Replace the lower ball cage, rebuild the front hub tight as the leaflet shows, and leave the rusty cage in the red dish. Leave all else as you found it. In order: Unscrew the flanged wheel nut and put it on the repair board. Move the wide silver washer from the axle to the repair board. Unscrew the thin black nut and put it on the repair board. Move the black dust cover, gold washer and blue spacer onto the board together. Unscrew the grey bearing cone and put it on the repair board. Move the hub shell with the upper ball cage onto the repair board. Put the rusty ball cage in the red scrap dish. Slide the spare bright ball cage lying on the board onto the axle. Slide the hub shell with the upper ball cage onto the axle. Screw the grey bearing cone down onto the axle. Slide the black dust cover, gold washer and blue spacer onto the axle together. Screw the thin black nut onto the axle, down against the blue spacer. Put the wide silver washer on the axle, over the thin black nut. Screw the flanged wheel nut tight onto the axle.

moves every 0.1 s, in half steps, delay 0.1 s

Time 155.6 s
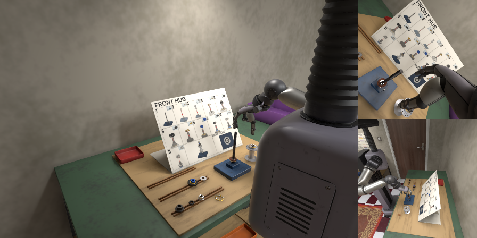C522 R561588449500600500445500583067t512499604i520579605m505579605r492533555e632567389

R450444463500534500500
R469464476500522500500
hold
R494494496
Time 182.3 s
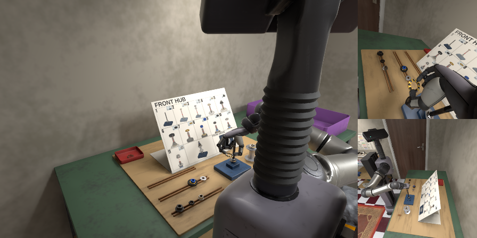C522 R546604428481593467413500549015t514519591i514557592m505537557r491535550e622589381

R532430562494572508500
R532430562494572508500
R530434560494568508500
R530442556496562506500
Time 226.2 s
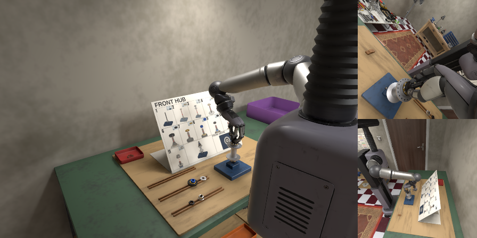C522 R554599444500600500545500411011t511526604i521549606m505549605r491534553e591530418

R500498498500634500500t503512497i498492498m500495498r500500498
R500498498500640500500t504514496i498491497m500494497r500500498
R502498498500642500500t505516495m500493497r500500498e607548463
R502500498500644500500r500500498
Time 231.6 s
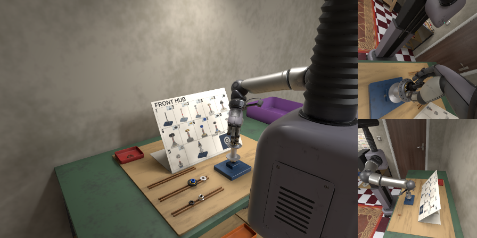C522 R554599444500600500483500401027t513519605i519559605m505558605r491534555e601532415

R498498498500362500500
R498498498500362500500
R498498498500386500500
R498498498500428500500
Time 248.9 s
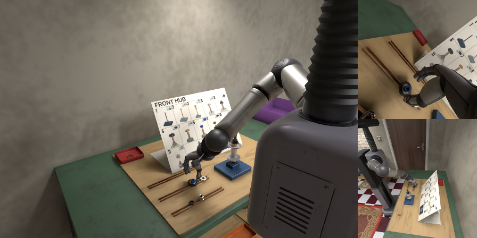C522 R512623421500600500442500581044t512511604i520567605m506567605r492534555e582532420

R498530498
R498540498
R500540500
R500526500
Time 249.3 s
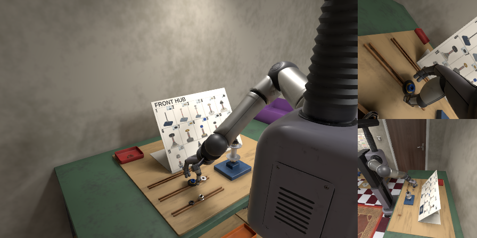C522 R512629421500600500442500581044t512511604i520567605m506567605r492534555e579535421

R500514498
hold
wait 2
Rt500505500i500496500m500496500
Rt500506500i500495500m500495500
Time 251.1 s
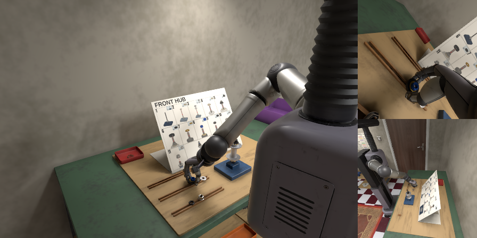C522 R512627421500600500442500581030t513518604i520560606m505560605r492534551e580534420

R527430514
R537420518r500501498
R541416521
R543414521
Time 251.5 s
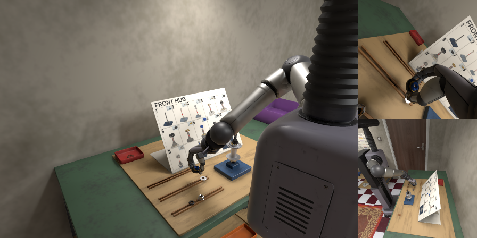C522 R517615424500600500442500581030t513518604i520560606m505560605r492535549e593528417

R543414521t501509499r500501498
R543414521
R541414521e597544460
R541414519e597588460
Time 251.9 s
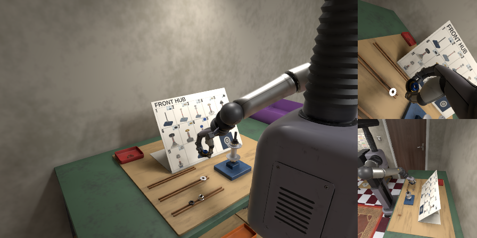C522 R525600428500600500442500581030t513518605i520560606m505560605r492536547e610529410

R541414519e580622465
R543418521e558630468
R547422523500498498500e536610470
R548438525502486498500e530594466
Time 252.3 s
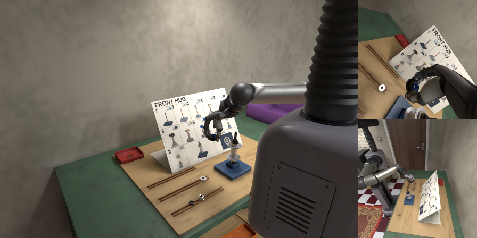C522 R532586432499600500441500581030t513518605i520560606m505560605r492536547e621549405

R548454525502468498500e528570464
R547470523500448498500e530550462
R541482521500434498500
R537490520500426500500
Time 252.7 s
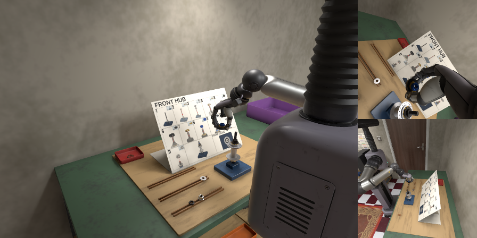C522 R540580436500600500423500564030t513518605i520560606m505560605r492536547e626559399

R535496520502422500500
R535498520502420500500
R537502520502420500500
R539502521500420500500
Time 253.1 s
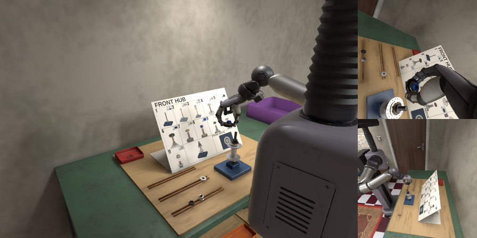C522 R546580440500600500403500523030t513518605i520560606m505560605r492536547e626562397

R539504521500420500500e493466518
R537504520500422500500
R533504518502426500500
R523502512502448500500
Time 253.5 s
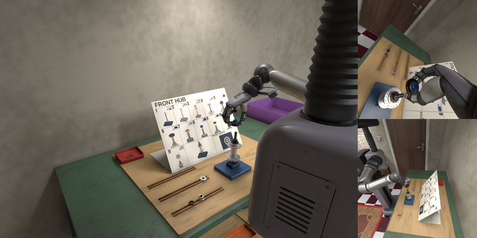C522 R553581443500600500402500478030t513518605i520560606m505560605r492536547e625556400

hold
hold
hold
hold
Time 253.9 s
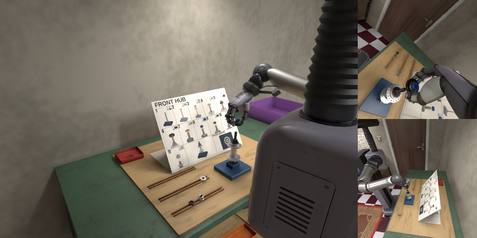C522 R555581444500600500406500467030t513518605i520560606m505560605r492536547e624554401

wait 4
R496510500
R496522500
R494536502
R494540502
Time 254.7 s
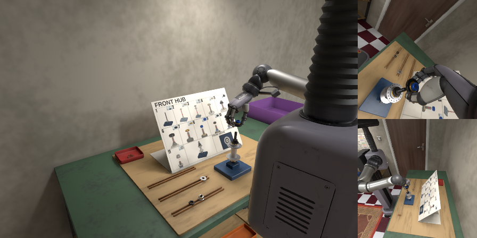C522 R554583444500600500406500467030t513518605i520560606m505560605r492536547e624554401

R494540500
R496534498
R498526498
R498518498
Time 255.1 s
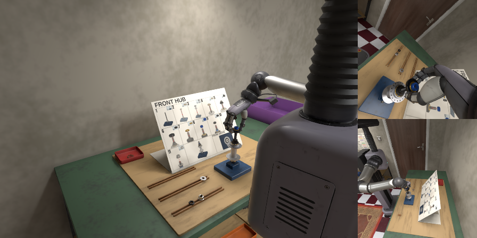C522 R554590444500600500406500467030t513518605i520560606m505560605r492536547e624554401

hold
R498504498
hold
hold
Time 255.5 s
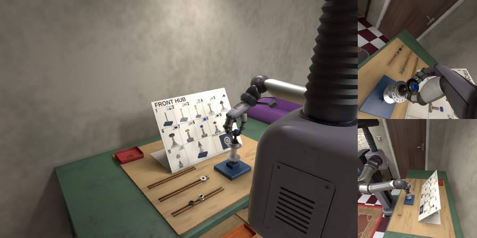C522 R554592444500600500406500467030t513518605i520560606m505560605r492536547e624555401

hold
R500506500
R500512500
R502522500
R504524500
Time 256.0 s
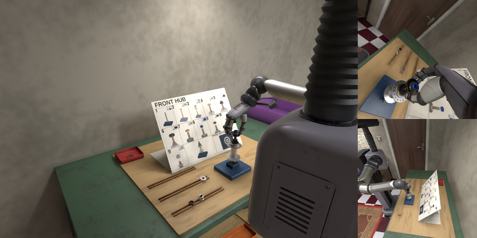C522 R554593445500600500406500467030t513518605i520560606m505560605r492536547e624555401

R504524500
R502518500
R498516498
R498516498
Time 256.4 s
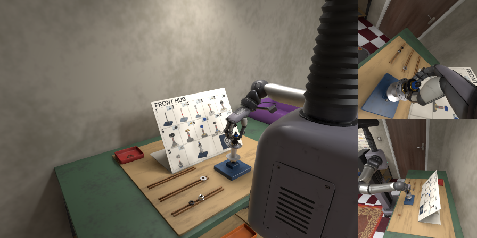C522 R554597445500600500406500467030t513518605i520560606m505560605r492536547e625555400

R498516498
R498514498
hold
hold
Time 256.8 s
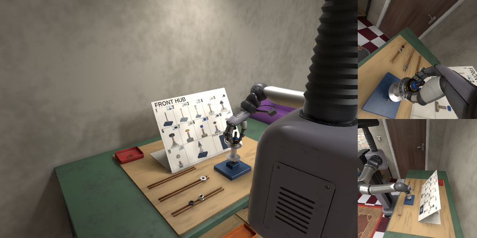C522 R554600445500600500406500467030t513518605i520560606m505560605r492536547e625555400

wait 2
Rt500505500i500497500m500499500
R500500500500498500500t501500500i500499500m500499500
Rt500499500i500502500m500502500
R500496500500496500500t500497500i500503500m500503500
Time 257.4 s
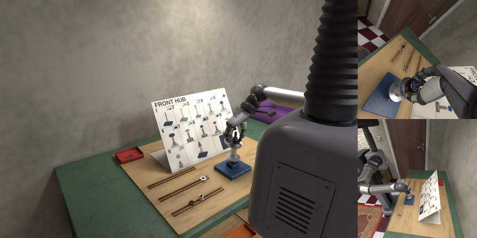C522 R554600445500600500406500466032t513516605i520561606m505561605r492536547e625555401

R498480498500474500500t500496500i500504500m500504500
R498458498500448500500t500494500i500507500m500506500r500499502
R498436498500418500500t500496500i500505500r500499504
R494426496500402500500r500499504
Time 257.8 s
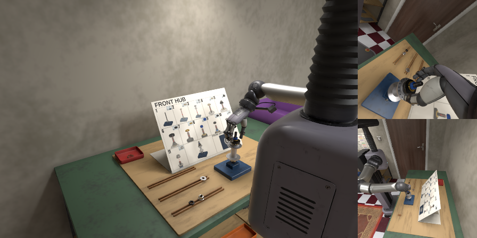C522 R555595445500600500417500444043t513511605i520567606m505567605r492535549e621547405

R479430481500408500500r500499505
R461446459498424500500r500499505
R438470430498438500500
R422490409500446500500
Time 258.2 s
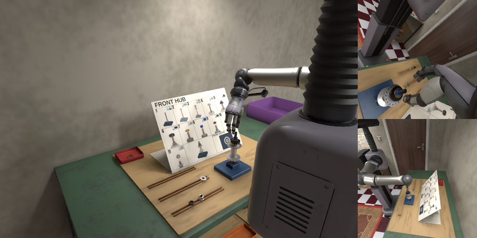C522 R549585439500600500452500412044t513511605i520567606m505568605r492534555e610533411

R410504396500450500500
R407512392500450500500
R407524392500446500500
R409540394500442500500
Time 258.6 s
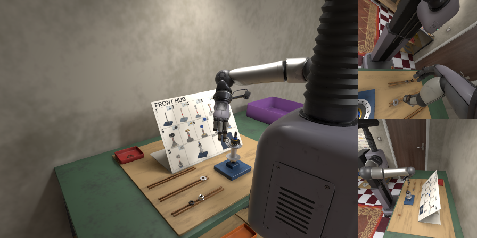C522 R534587422500600500481500402044t513511605i520567606m505568605r492534555e599526414

R414560400500436500500
R422576409498432502500
R427590415498428502500
R431600421498428502500
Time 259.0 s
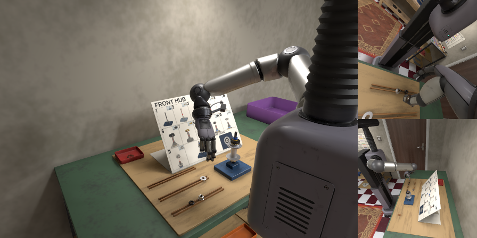C522 R521599407501600500520500402044t513511605i520567606m505568605r492534555e578524418

R435604426500428502500e360542499
R442604432500434502500e370554492
R459596449500454502500e404554490
R478584471500476502500e436550492
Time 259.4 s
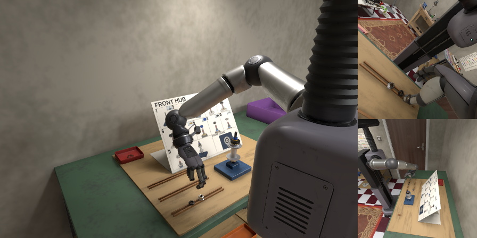C522 R511616396501600499555499417044t513511605i520567606m505568605r492534555e555532417

R493556488e470532496
Re490516499
hold
hold
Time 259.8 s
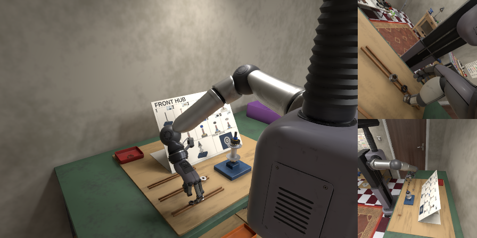C522 R510624394500600499558499419044t513511605i520567606m505568605r492534555e552536417

hold
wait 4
R500514498500494500500t500508500i500494500m500495500
R498530500500490500500t500510500
R498540500t500505499i500494499m500495500
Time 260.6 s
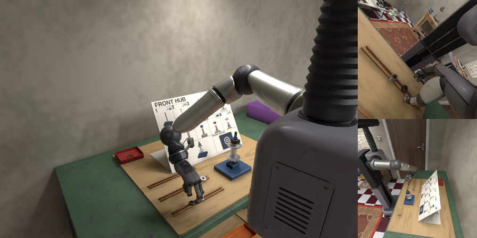C522 R510625394500600499559500420039t513514605i520565606m505565605r492534555e551537417

R498540500t500505499i500495499m500495500
R500528498502498500500t500500499i500498500m500498500
Rt500504500i499498500
Rt500501500i500499500m500498500
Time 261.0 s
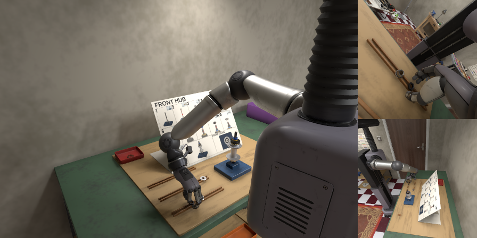C522 R510631395500600499562500421028t513519604i520560605m505561605r492534555e548540416

hold
Rt500505499i500496499m500495499r500501498
Rt500501500i500499500m500499500r500501500
Rt500501500i500498500m500497500r500500501
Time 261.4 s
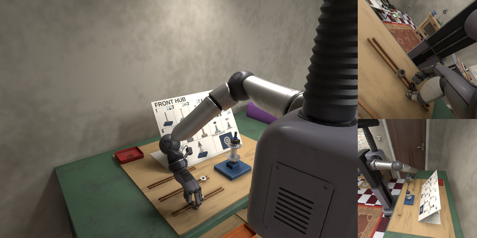C522 R510631395500600500562500422022t513522604i520557605m505557605r492534554e548540416

Rt500502501i500497501m500496501
hold
Rt500503500i500495500m500495500
Rt500505500i500494500m500494500
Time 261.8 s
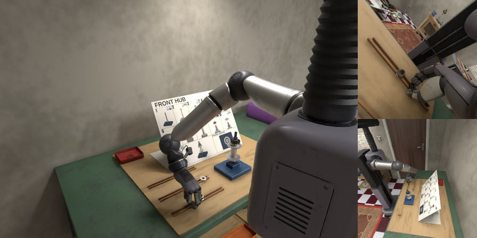C522 R510631395500600500562500422016t513524605i520554606m505553606r492534556e548540416

Ri500494500m500494500
Rt500499500i500499500m500494500
Rt500503499i499497499m500498499r500500499
Rt501508497i499496498m500497497r500500498
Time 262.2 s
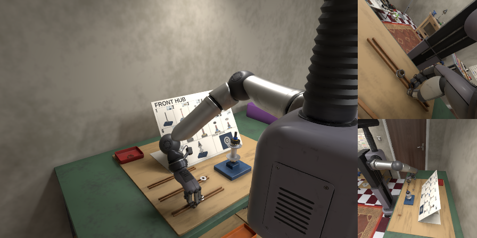C522 R510631394500600500562500422013t513524605i520551606m506549606r492534556e548540416

Rm500498498r500500497
R498496500t501509498i499495499m500496499
R500488500m499496499r500500498
R500478498r500500498
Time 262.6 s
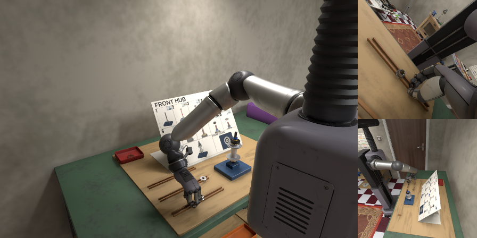C522 R510630395500600500562500422011t513527604i520551606m506549606r492534553e549540416

R500468498t501507498i499494498r500500498
R510454507
R526438526r500500498
R543424547500498500500
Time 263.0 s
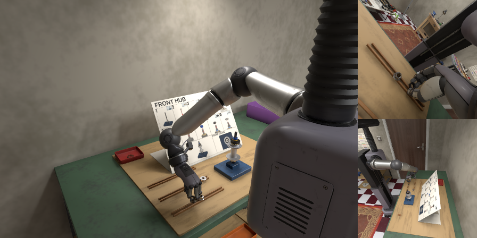C522 R511624396500600500562500422010t513526604i520551606m505548605r492534551e552535417

R556414560e579456513
R562408566500496498500m500498499r500501499e586458509
R564406568500496498500
R562404568
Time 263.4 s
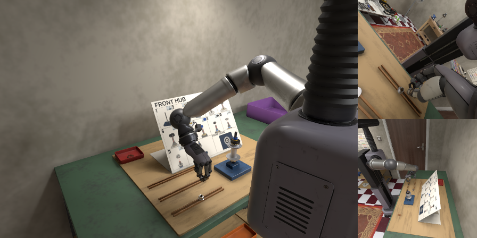C522 R521609407500600500563500423010t513526604i520551606m505548605r492535549e566527419

R562404568500496498500
R564404568
R564406568500496498500r500501499
R568412572
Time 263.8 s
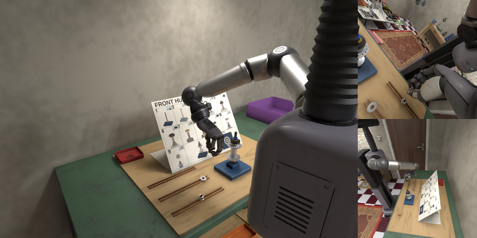C522 R532593419500600500565500424010t513526604i520551606m505548605r492535549e579522417

R571424579500496500500
R577444585
R582470591500496498500
R579490587500496498500
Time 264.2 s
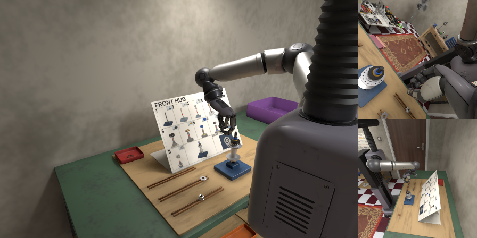C522 R544582434499600499566500425010t513526604i520551606m505548605r492536548e589521416

R567502574e524522502
R549504553
R526504528502498498500
hold
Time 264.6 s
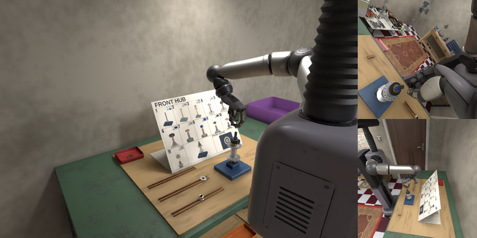C522 R554583444500600499567499426010t513526604i520551606m505548605r492536548e592524416

hold
hold
hold
hold
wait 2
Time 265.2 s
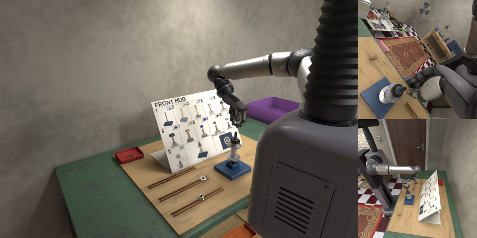C522 R554583444500600500568500426010t513526604i520551606m505548605r492536548e592524416

hold
R498508498
R498518498
R498526498
R498530498
R498528498
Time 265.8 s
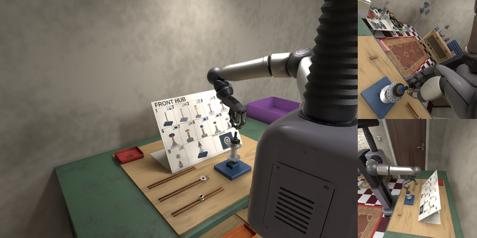C522 R554586444500600500568500426010t513526604i520551606m505548605r492536548e591525416

R498526498
R500526498
R500528496
R500526498
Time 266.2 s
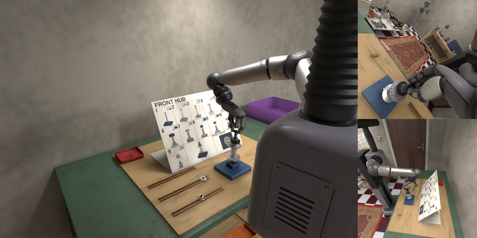C522 R554591444500600500568500426010t513526604i520551606m505548605r492536548e591526417

R498520498
R498512498
hold
hold
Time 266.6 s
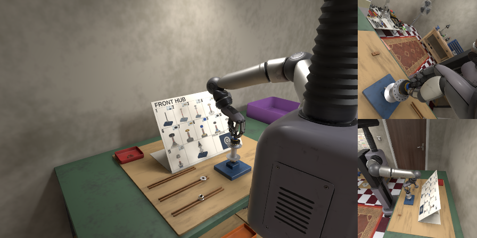C522 R554595444500600500568500426010t513527604i520551606m505548605r492536548e590527417

hold
R500500498500522500500t500511497i499492497
R500500500500548500500m500497499r500500499
R500500500500586500500t501512497i498492497
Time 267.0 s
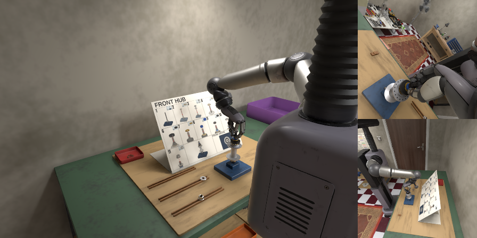C522 R554595444500600500560500420010t511527604i521550605m505548605r492536548e591528417

R500500500500614500500
R500500500500634500500m500496498
R500500500500640500500e586536477
R500500498500642500500
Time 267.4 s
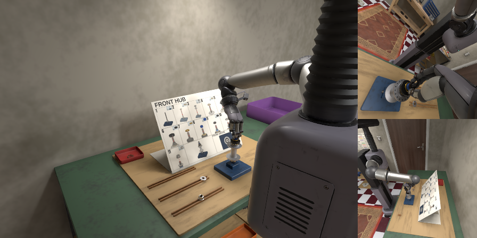C522 R554595445500600500493500400010t511527604i520550605m505549605r492536547e599531416

R502500498500642500500
R502500498500642502500t504511496
R500500498500642502500
R498500496500642502500
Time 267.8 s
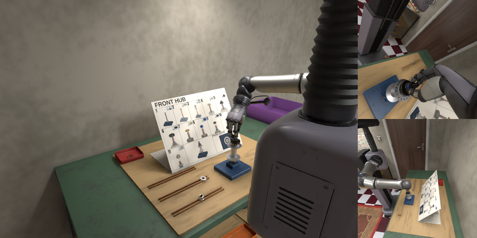C522 R554595445501600500422501438010t510528604i520551605m505549605r492536547e619544406

R498500496500642502500
R500500496500644502500
R500498496502644500500t505511497
R500498496502644500500
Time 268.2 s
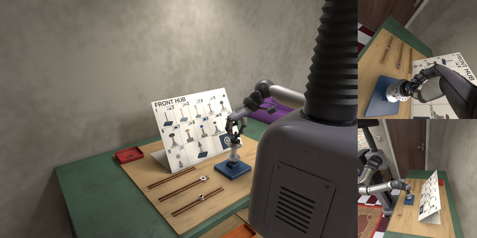C522 R554595445500600499401500516010t510527604i520550605m505549605r492536547e629565393

R500498496502642500500e521524457
R500500494502642500500
R500500494502642500500
R498498494502644500500
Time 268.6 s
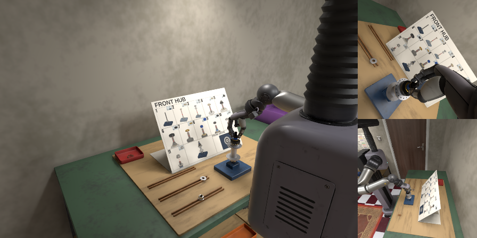C522 R555595445500600499445501583010t511528604i520551605m505549605r492536547e631566389

R496498496502644500500
R496498496504644498500t505510497i498490497
R496498496504642496500
R498498496502642496500
